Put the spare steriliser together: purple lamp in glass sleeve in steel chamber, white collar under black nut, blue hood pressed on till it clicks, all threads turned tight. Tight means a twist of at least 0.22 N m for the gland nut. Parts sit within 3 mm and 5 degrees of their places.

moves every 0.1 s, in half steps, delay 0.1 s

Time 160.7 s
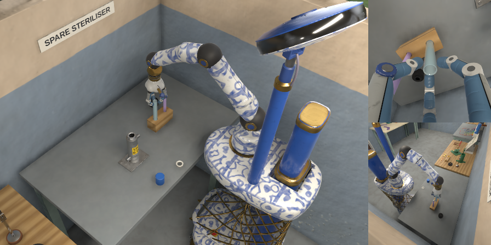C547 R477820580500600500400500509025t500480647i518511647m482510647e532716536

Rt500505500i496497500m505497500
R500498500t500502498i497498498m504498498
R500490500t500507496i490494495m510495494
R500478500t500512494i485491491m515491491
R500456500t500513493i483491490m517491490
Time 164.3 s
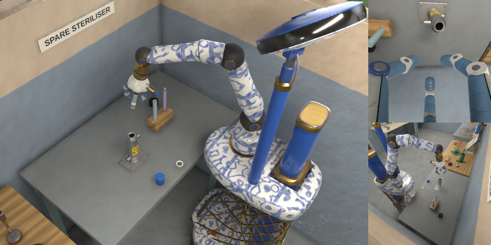C547 R458780538476597504411480458043t500470646i525515647m475515646e552703519

R535542571509508524500
R534546575507510511500
R531546576502510494500
R528544573498510480500
R525540568492510470500
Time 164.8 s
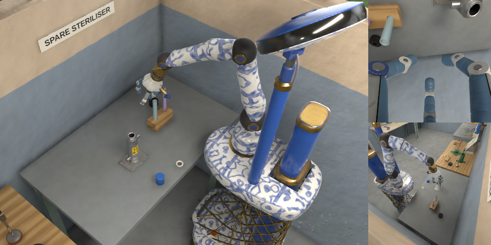C547 R467792558463592512412469464045t500469646i526515647m474515647e560700522

R524540566489508467500
R523540563488508469500
R521540561487508469500
R516532549489506474500
R511522533493504483500
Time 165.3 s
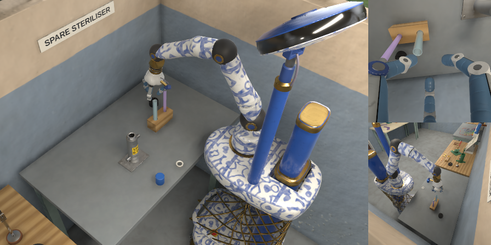C547 R475803575491600504404493473045t500469646i526515647m474515647e543708532

R507512517497502491500
hold
R500500500500500500500
hold
hold
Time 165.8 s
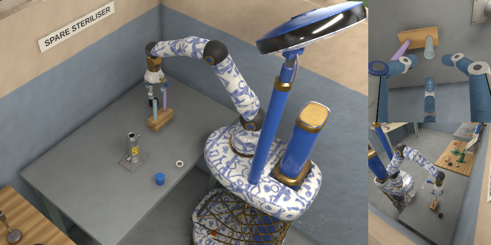C547 R476807580500600500403500475045t500469646i526515647m474515647e538712535

R500506500t500502500i499499500m501499500
R500514500t500504499i494497498m505497498
R502526501t500501500i498499500m502499500
R502538501t500502500i497498499m503498499
R502542501t500506498i493495497m507496497
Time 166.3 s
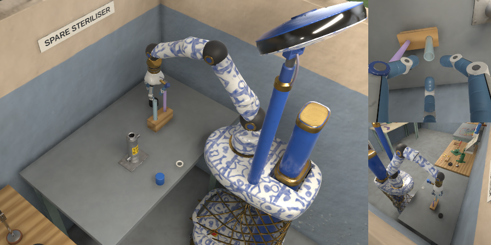C547 R477810580500600500403500475039t500472646i523514646m476514646e537713536

R500538500t500503501i498499501m502499501
R500532500t500501500i498499500m502499500
R502524501t500498501i502501502m497501502
R502514499t500504501i497498501m503498501
R501508498t500504501
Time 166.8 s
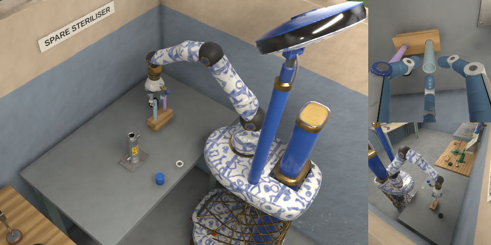C547 R477820580500600500403500475033t500475646i520512646m479512646e534715537

Rt500505500i496498500
Rt500506500i495497500m505498500
Rt500506500i495497500m505498500
Rt500505500i495497500m505497500
R500496500t500502499i498499499m502499499
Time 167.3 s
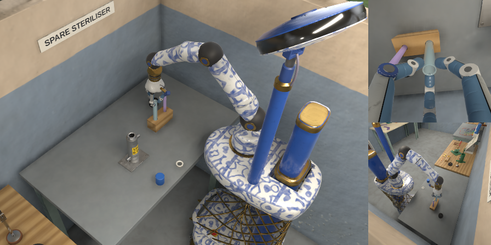C547 R477821580500600500403500475021t500482647i516509647m484510647e534716537

R500486500t500506496i492495495m508495495
R500472500t500511494i486492491m514492491
R502466501t500514493i483490490m517490490
R502466501t500513494e507492490
R500480500
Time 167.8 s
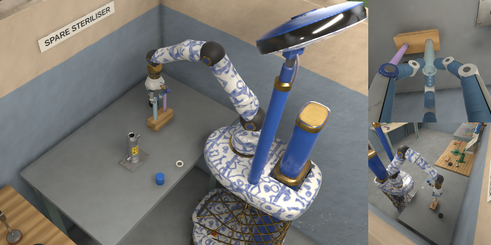C547 R477816580500600500403500475018t500483646i514508646m485509646e535714537

hold
R499498502i484492491
hold
R500498500
R500490500
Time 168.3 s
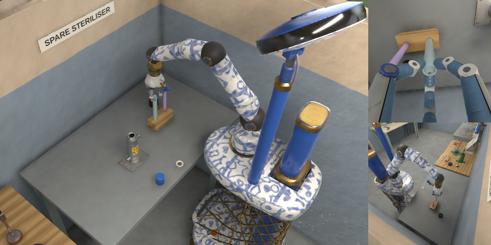C547 R477813580500600500403500475017t500484646i514508646m485509646e536714536

R500476500
R501454498
R500438494500498500500
R494428479498494499500
R484426464498488499500
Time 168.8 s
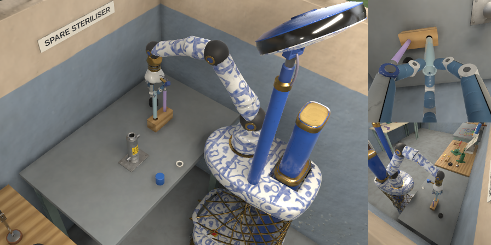C547 R477804579500600500403500474017t500484646i514508646m485509646e539711534

R476428447500482500500
R470430432501480498500
R468432426501478498500
R466438421500476500500
R465446416498476499500
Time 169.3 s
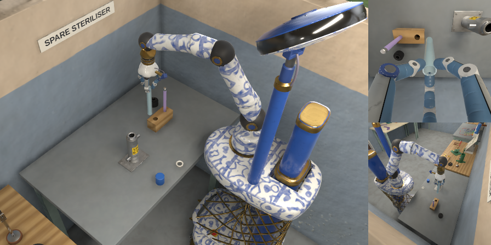C547 R470784564500600501409500459017t500484646i514508646m485509646e543708528

R462456411498478499500
R459466408500478500500
R460476406500476500500
R461486409498478499500
R462494417498480499500
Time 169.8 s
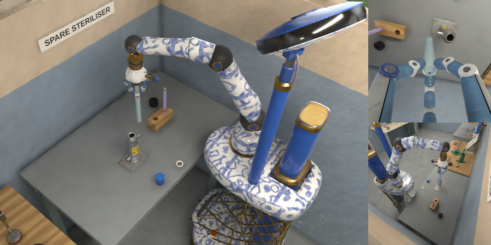C547 R460773539500600501420500440017t500484646i514508646m485509646e540709522

R473500437499484502500
R484502462499490502500
R493500481
R497500495
hold
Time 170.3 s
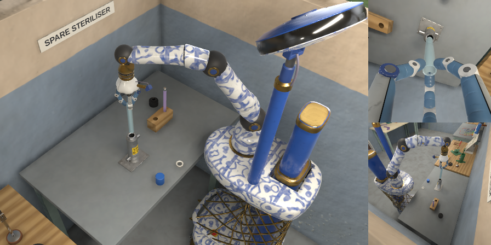C547 R453773525500600500428500430017t500484646i514508646m485509646e535712518

hold
hold
hold
R500504500i483492490m517492491
R502512501
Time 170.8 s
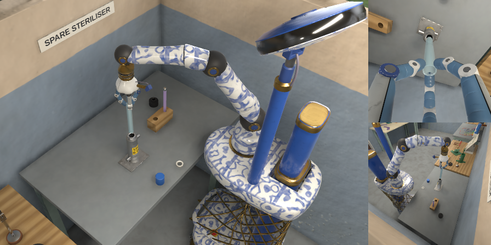C547 R453773525500600500428500430017t500484646i514508646m485509646e535712518

R502520501
R502524501
R500524500e499500491
R500524500
R500518500
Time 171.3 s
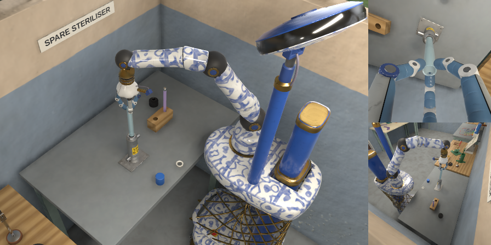C547 R453779525500600500428500430017t500484646i514508646m485509646e535712517

R500510500
hold
hold
R502500501
hold
R500500500
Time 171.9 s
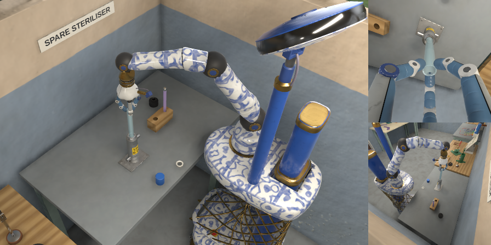C547 R453781525500600500428500430017t500484646i514508646m485509646e535712517

R500508500
R500520500
R500538500
R498554499
R498566501
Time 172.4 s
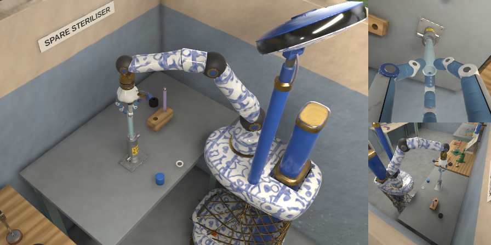C547 R453786525500600500428500430017t500484646i514508646m485509646e534712517

R499572502
R500574500
R500574500
R500570500
R500564500
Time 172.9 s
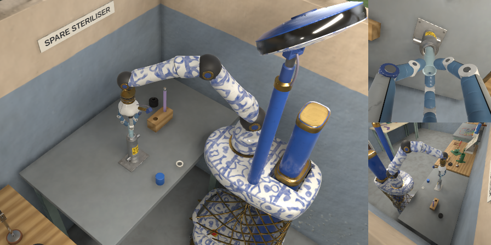C547 R453806525500600500428500430017t500484646i514508646m485509646e530715517

R500548500
R502532501
R502518501
R500508500
hold
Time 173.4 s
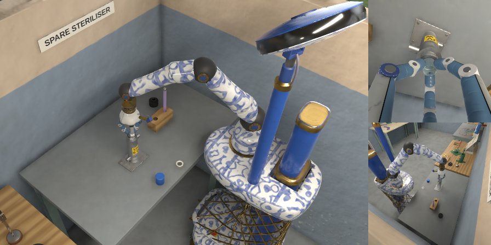C547 R453818525500600500428500430017t500484646i514508646m485509646e526719517

R500500500
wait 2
Rt500508496i487494493m513493493
Rt500493503i503503502m497502502
Rt500464507i523514506m474515506
Rt500442503i547527504m458524505
Rt500450499i545525501m451528499
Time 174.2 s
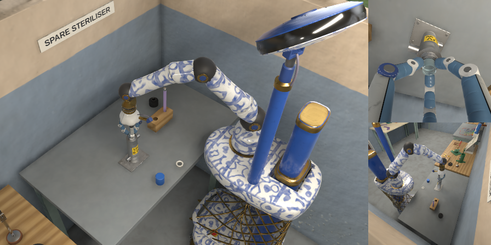C547 R453818525500600500428500430032t500474650i518511649m480512649e526719517

Rt500469494i532518496
Rt500486495i520511494m480511494
Rt500492498
Rt500496499
R500498500t500509500i498499499m502499499
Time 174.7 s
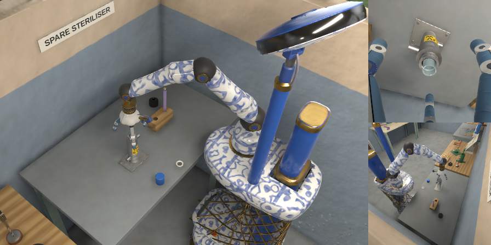C547 R453818525500600500428500430142t500419647i569540648m430540647e526719518

R502490501t500513500i491495500m508495500
R509478499499498502500t500512499i490494500m510494500
R524468497501498509500t500508499i491495499m510495499
R545466495501496517500t500506499i491495499m509495499
R571472492503494526500i491495500m510495500
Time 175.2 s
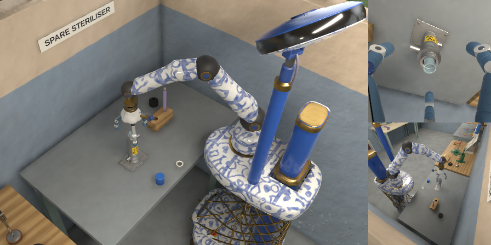C547 R455814524497600500429498430122t500432647i560534647m440535647e531715517

R588488491503492530500t500504500i490494500m511494500
R595510489503490532500t500506500i489494500m511493500
R593532489502490528500t500507500i490494500m510494500
R588552491502490520500t500508500i490494499m510494499
R578562492503492509500t500508500i490494495m510494495
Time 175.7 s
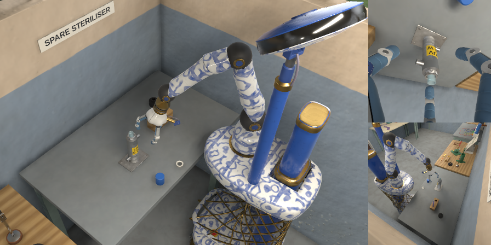C547 R477814522469595501438481424093t500441646i545526647m455526646e558700517

R565568493504492495500t500508500i490494492m510494492
R556570494501492482500t500509500i489494488m511494488
R545568495501492471500t500510497i495497494m505497494
R539568495500494466500t500512492i496498494m504498494
R539574495499492468500t500512489i498499497m502499497
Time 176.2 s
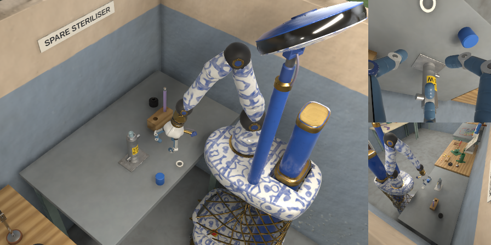C547 R495832520476597501443487419060t500454646i529517636m471517635e553702518

R543580496500492473500t500510491i499500499m501499499
R543576496500492479500t500506499i495497497m505497497
R539566495500492485500t500498501i500500499m500500499
R530546497t500501497
R520524498501498498500t500501498i498499499m502499499
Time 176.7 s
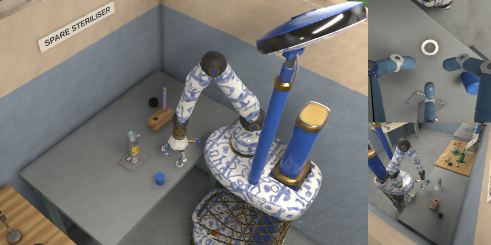C547 R506853519499600500447499415045t500467637i526515632m475515632e534713518

R509508499t500499500i501500501m499500501
Rt500501499
Rt500501498m498501501
hold
R500502500
R500512500t500500499
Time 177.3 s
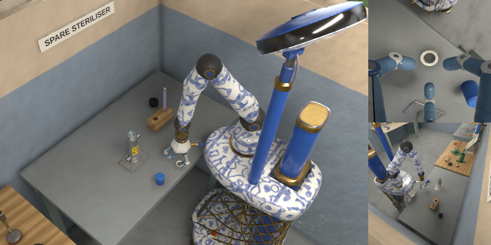C547 R509856519500600500448500415047t500468633i527515633m473515633e531714518

R500522500
R498534499
R500540500
R500536500
R500526500
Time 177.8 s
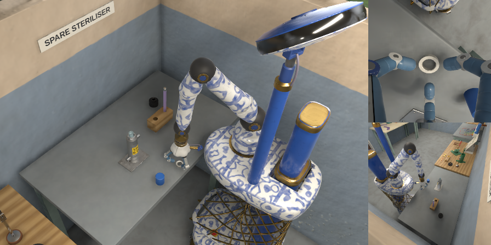C547 R509863519500600500448500415047t500469632i527515633m472516633e525720518

R500518500
R500508500
hold
R500500500
hold
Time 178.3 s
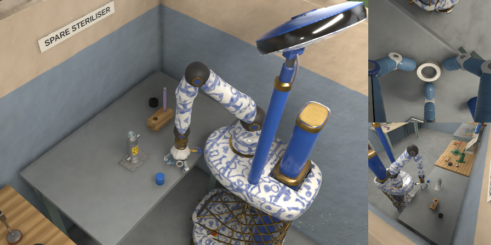C547 R509868518500600500448500415047t500469632i527515633m473516633e521724517

hold
Rt500503500i496498500m504498500
Rt500504500i495498500
Ri495498500m505498500
Rt500504500i495498500m504498500
Rt500505500i496497500m504497500
Rt500505500i496497500m504497500
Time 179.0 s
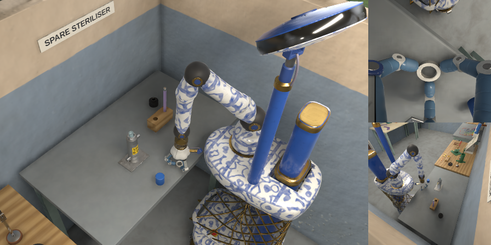C547 R509868518500600500448500415036t500474632i521513633m478513633e521724517

Ri496497500m504497500
Rt500499500i498499499m502499499
Rt500501498i495497497m505498497
Rt500503497i493496495m507496495
Ri494497496m506497496
Rt500504498
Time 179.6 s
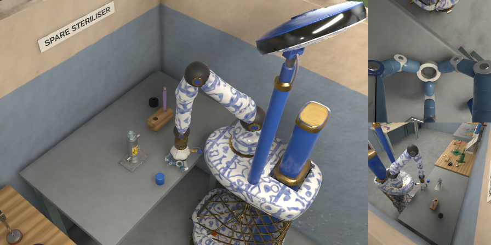C547 R509868518500600500448500415031t500475632i519511632m480511632e521724517

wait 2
R500496500
R500490500500498500500
R498480501
R489466503500496500500
R476444503500488500500
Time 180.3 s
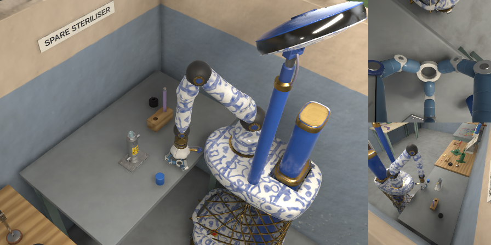C547 R508866519500600500449500414031t500475632i519511632m480511632e523722518

R465426504500482500500e554452502
R459414504501480498500e562452502
R455408503501478498500e563458507
R450404506500476500500e558464507
R448404507500476500500e548472506
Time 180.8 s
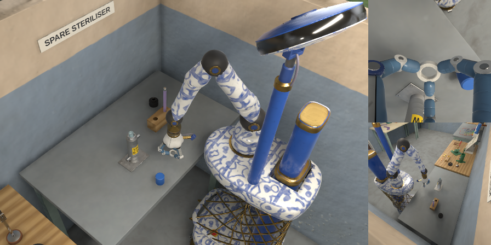C547 R499845519500600500463500407031t500475632i519511632m480511632e538710519

R444408506501476498500e534482506
R438410506501476498500e522488504
R431418506500476500500
R424424508500476500500
R415436510500476500500
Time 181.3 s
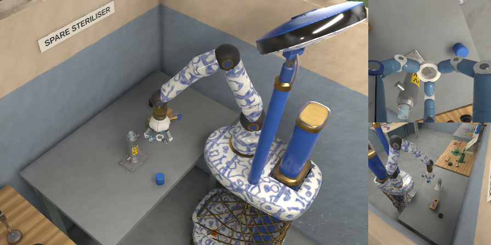C547 R483820521500600500485500401031t500475632i519511632m480511632e546705520

R409452510500476500500i495497497m505497497
R403470510500478500500
R407490509500480500500
R429502508499484502500
R455506503499490502500
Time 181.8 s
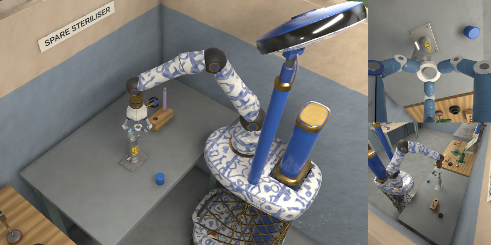C547 R459809524501600500506500400031t500475632i519511632m480511632e533713523

R480504502
R494502500
hold
R500500500499500502500
hold
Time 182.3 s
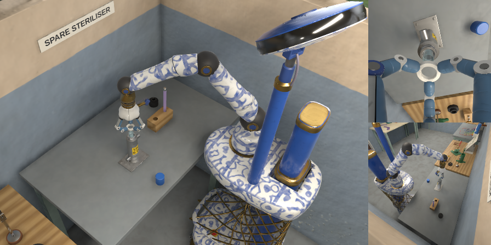C547 R453810524500600500511500401031t500475632i519511632m480511632e529717524

hold
R500506500m504497498
R499514502
R499526502
R500534500
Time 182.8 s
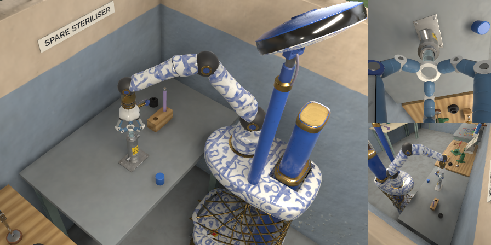C547 R453811524500600500511500401031t500475632i519511632m480511632e529717524

R500532500
R500524500
R499518502
R502518501
R502518501
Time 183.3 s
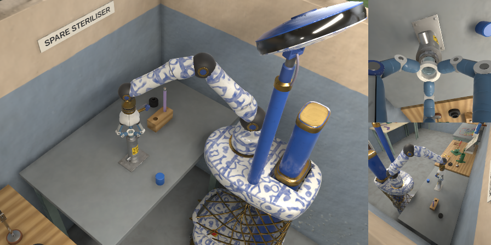C547 R453819524500600500511500401031t500475632i519511632m480511632e526719525

R500518500
R500512500
R500508500
hold
Ri496497498
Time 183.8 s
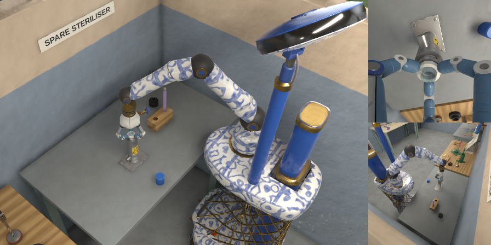C547 R453823525500600500511500401031t500475632i519511632m480511632e525721525

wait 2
Rt500502500i498498500m503498500
Rt500490509i509505510m492505510
Rt500467517i530517517m471517517
Rt500451514i543526514m457526514
Rt500457506i541525505m459525505
Rt500474499
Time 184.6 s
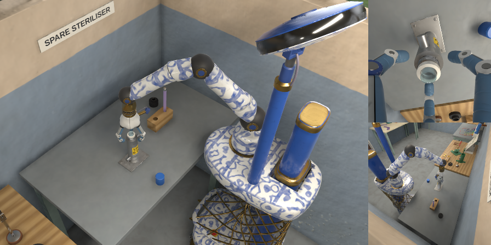C547 R453823525500600500511500401089t500446648i544525649m455525649e525721525

Rt500488498i512507497m488507497
hold
Rt500497499
R500494500t500508500i496497500m504498500
R500486500t500513500i491494500m509495500
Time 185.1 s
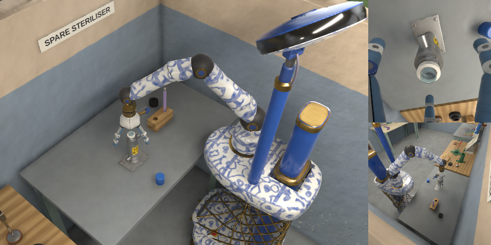C547 R453823525500600500511500401142t500418647i570541647m429541647e525721525

R501476509499498502500i490494500m510494500
R502466521501498504500t500508499i491495499m509495499
R499470544503496511500t500506499i491495499m509495499
R497484572505492518500t500505500i490495500m509495500
R497498593508490523500t500505500i489494500m510494500
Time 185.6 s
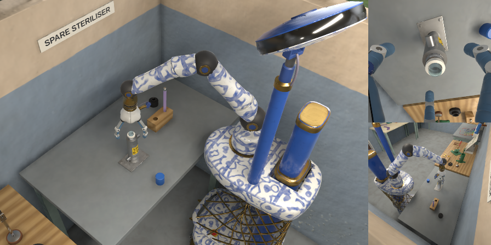C547 R452817530495600501513501401116t500434647i557533647m443533647e529717527

R494504603511490526500t500506500i489494500m511494500
R491508606513490527500t500508500i490494500m510494500
R487510605517490528500t500508500i496497500m509495500
R485514604518490529500t500508500i496497500m504497500e509502526
R484518602520490525500t500508500i497498500m504498500
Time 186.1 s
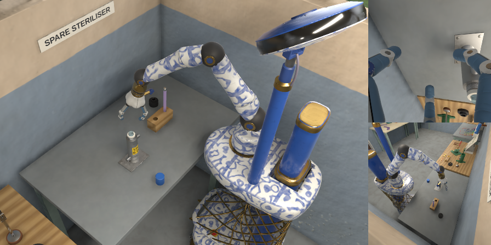C547 R449818558471595509520515403087t500444647i542525647m457525647e535714536

R481522603519492518500t500509500
R479524602519492512500t500500499i495498500m505497500
R482528601516492503500t500503500i491495499m509495499
R484532602512492495500t500501500i499500500m501499500
R488538601506492487500t500507500i497498499m503498499
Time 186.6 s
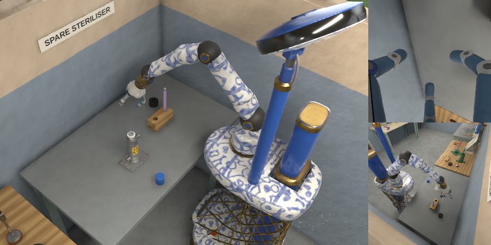C547 R444824586458588521526534409073t500451646i537521646m464521647e532721547

R497542599500492479500t500502500i504502500m495503500
R509546593496492474500
R528550586494490471500
R549550573492490472500
R567548556487490473500
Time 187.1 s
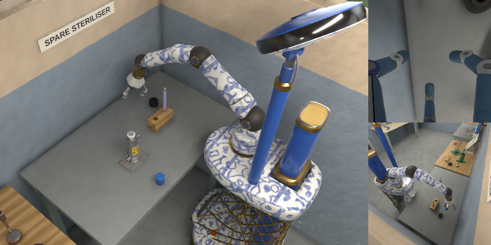C547 R446836612475596516540525412073t500455646i538522646m462522646e526741565

R580542539487490475500
R586538526486490477500
R575528515487492481500
R551516505490494486500
R529508501494496492500
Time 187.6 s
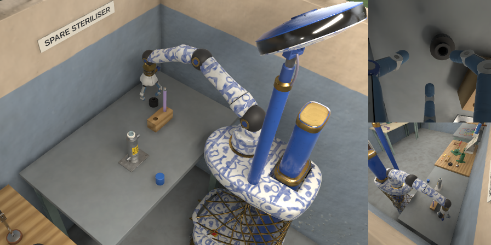C547 R467847622496600503552504414074t500455646i538522646m461523646e530751575

R513502500
R504500501
hold
hold
R502506499t500501500
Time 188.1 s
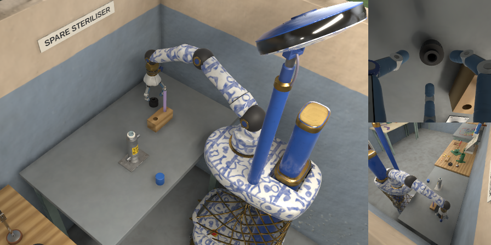C547 R471848622499600500553500415074t500455646i538522646m461523646e531752577

R504514499t500504500i495497500m505497500
R506524502t500502500i498499500m502499500
R506532502t500502500i498499500m502498500
R504536499t500507499i492496499m508495499
R502534499t500501500i499499500m501499500
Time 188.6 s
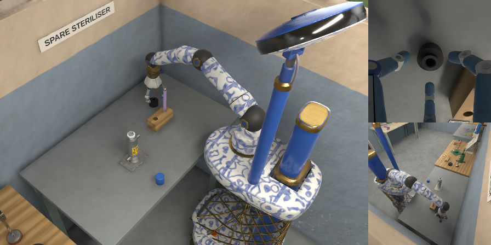C547 R472853622499600500553500415068t500457646i536521646m464521646e530754577

R500530500t500506499i492495499m508496499
R500524500t500501501i500500501m501500501
R500516500t500504501i497498501m503498501
R500508500t500504501i497498501m503498501
Rt500505500m504497500
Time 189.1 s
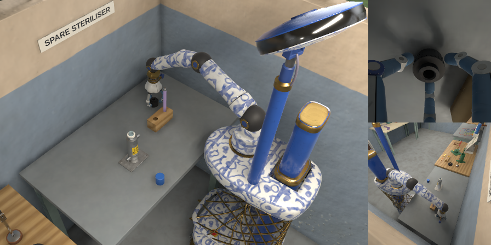C547 R473861622500600500553500415056t500463647i531518646m469518647e529758578

R500500500t500506500i495498500m505497500
Rt500506500i495498500m505497500
Rt500503499i497498499m503498499
Rt500508497i490494496m510494496
R500492500t500513495i483490493m517490493
